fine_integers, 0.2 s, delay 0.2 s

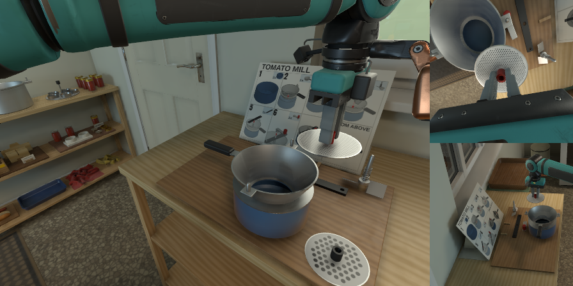R 799 -55 223, 1 0 -100, 96 26 1, 17. Camera 459 -291 424, 35 79 -49, 89 -44 -7
79859,-5488,22295,19043,24923,40,1746

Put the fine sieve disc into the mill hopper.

72633,-211,18731,19062,24952,41,0
